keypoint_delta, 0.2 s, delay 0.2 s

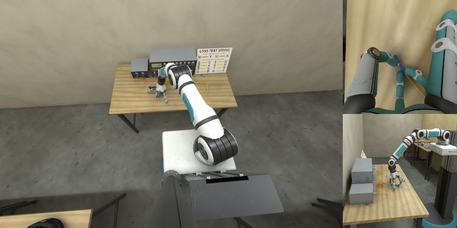R -114 944 620, -17 95 -26, 52 31 80, 24, tips 0 -20 132, 110 -35 132, 11 16 132, -11 16 132, -107 -35 134. Base. Camera 950, 0 91 41, 100 0 0

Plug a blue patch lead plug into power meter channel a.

R500502499505503508496498493t500504500i503499496m497496500r503496500l494498495 B500500500
